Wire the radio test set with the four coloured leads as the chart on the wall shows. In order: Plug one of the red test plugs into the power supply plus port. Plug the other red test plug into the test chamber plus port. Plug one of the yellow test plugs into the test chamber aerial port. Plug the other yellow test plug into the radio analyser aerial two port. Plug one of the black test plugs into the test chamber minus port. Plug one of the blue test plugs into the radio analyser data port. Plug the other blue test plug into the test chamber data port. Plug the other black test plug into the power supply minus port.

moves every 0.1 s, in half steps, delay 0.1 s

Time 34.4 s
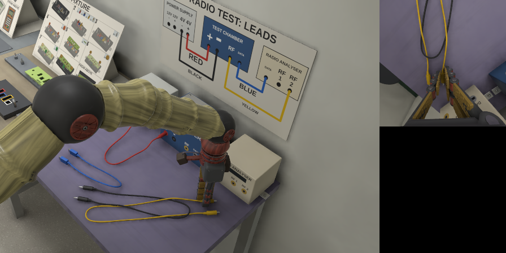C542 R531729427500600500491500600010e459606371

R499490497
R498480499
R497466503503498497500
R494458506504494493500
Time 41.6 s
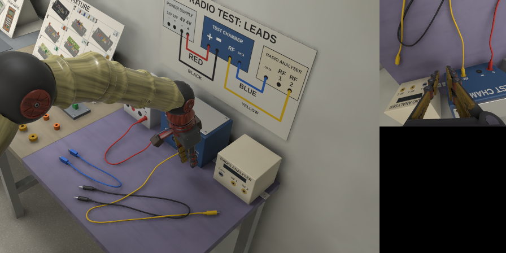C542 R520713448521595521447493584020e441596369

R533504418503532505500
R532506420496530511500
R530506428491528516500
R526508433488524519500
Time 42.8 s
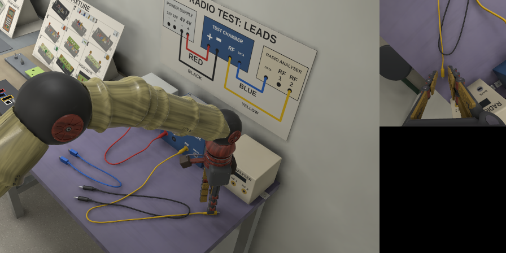C542 R532720417500600501488499599029e455600364

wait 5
R498498499
hold
hold
hold
R501506498500500500492
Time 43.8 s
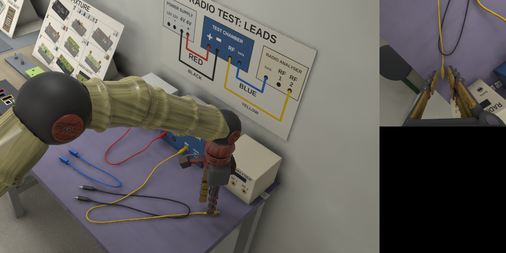C542 R532720417500600500488500599029e455600364

R501514498
R501526498
R501530498
R499528497
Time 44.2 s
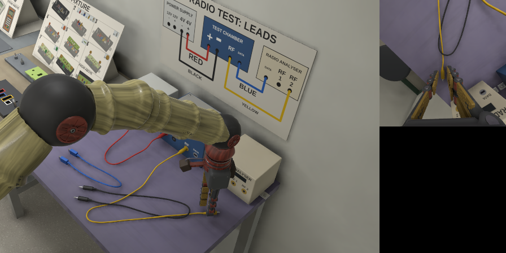C542 R532724417500600500488500599021e457601365

R499518497500500500500
R499510497
R498506499
R498502499
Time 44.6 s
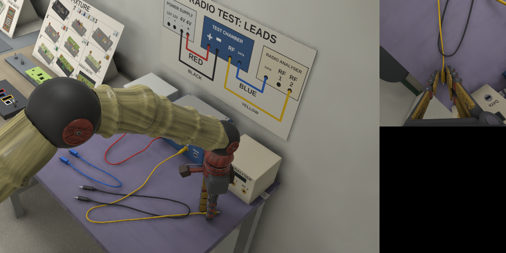C542 R533728417500600500488500599021e458603366

R498500499500500500479
hold
hold
hold
hold
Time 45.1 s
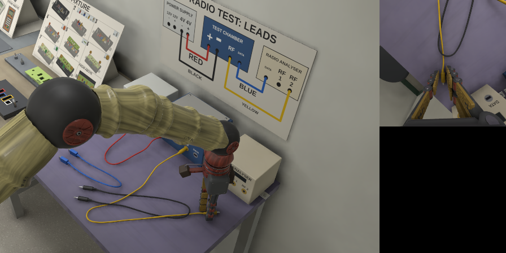C542 R533728417500600500488500599019e458604366

hold
hold
hold
hold
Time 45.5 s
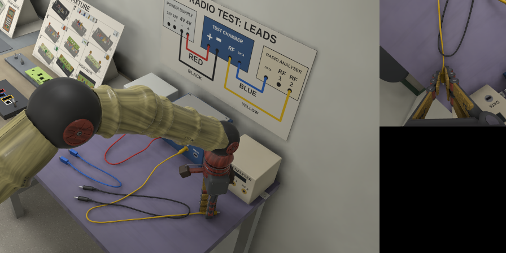C542 R533729417500600500488500599010e458604366

hold
hold
hold
R498490499
R499478497
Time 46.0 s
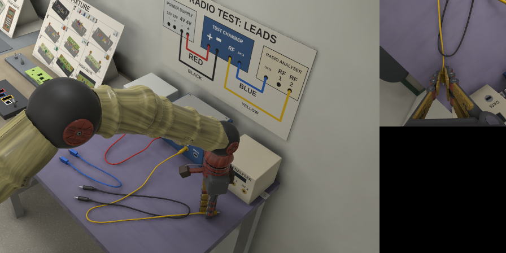C542 R533729417500600500488500599010e458604366

R501464498503496497500
R504456499505494491500
R509458499507488485500
R511466499510482482500
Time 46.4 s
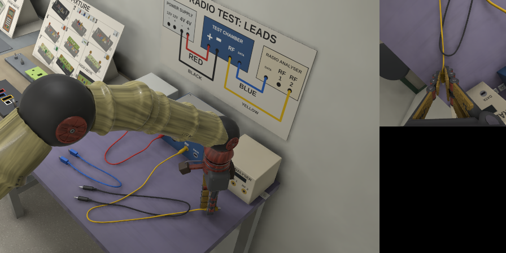C542 R533723417503600502485499599010e456601364

R515474500511476480500
R519476500509472480500
R519478500504470482500
R519482500500468485500
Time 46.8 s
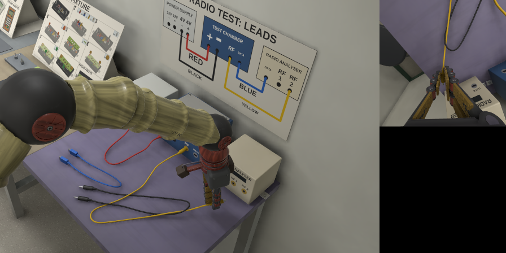C542 R536718417515598510469495595010e450596360

R519486500496466494500
R520490498491466501500
R519494500487468508500
R517498499486472512500
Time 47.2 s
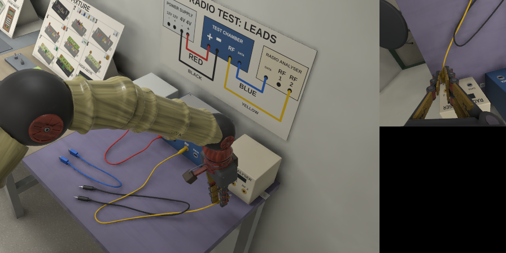C542 R540715417517598511447499585010e451596359

R513502498484476516500
R513504500486478517500
R515510507489484513500
R517516512493492510500
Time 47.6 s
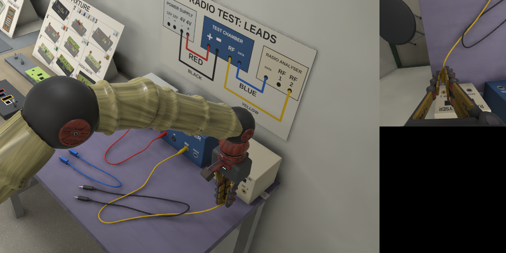C542 R544716418505600503432501574010e459602364

R515516513496496505500
R512512510
hold
R500498500
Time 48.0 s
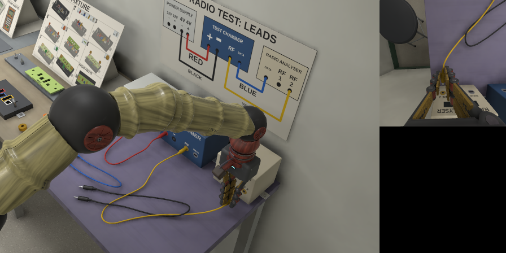C542 R547720420500600499429500571010e465608368

hold
hold
R503498503
R508498507502498501500
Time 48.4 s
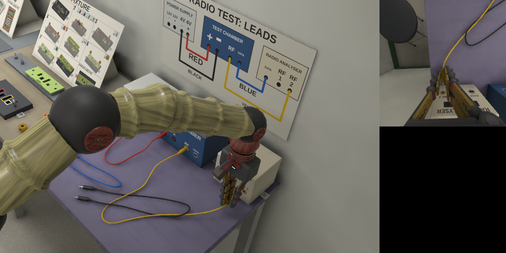C542 R547720420500600500429500571010e466608368

R513498511
R517498512500498500500
R519496514
R515496513
